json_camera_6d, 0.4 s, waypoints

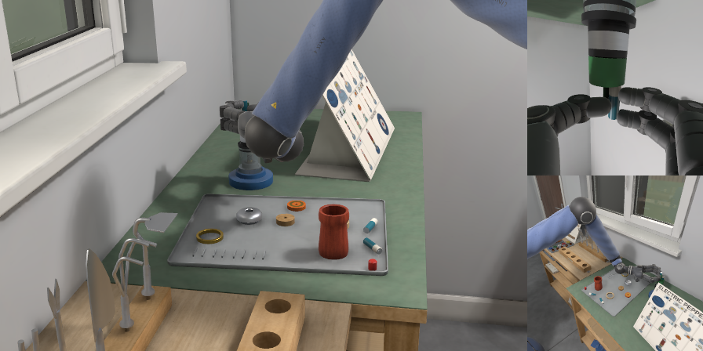R -46 -157 1619, -34 -35 87, -94 15 -31, 7, tips 0 -16 158, 15 13 159, -15 13 159. Base. Camera 647, -3 -93 -37
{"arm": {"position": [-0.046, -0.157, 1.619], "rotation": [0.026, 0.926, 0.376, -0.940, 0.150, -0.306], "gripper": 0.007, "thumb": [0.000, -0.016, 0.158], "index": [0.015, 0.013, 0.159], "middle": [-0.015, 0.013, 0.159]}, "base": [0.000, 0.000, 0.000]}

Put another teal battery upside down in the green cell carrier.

{"arm": {"position": [-0.046, -0.156, 1.620], "rotation": [0.026, 0.927, 0.375, -0.940, 0.151, -0.306], "gripper": 0.000, "thumb": [0.000, -0.011, 0.156], "index": [0.015, 0.009, 0.158], "middle": [-0.015, 0.010, 0.158]}, "base": [0.000, 0.000, 0.000]}
